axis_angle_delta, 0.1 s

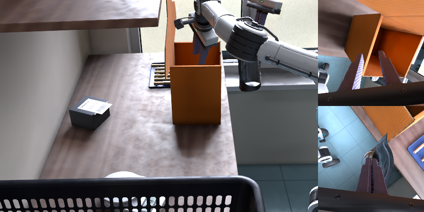R 399 -333 248, 17 29 -94, 87 -49 1, 2. L 546 -39 306, 21 -40 -89, 61 -66 44, 36. Base. Camera 155 1378 1045, 31 -79 -54, -94 -33 -6

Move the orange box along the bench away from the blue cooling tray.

right position: 0.0 0.0 0.0; rotation: 0.27 0.04 -0.96 0.1; gripper: 0.0
left position: 0.1 -0.1 -0.1; rotation: 0.82 -0.17 -0.55 2.3
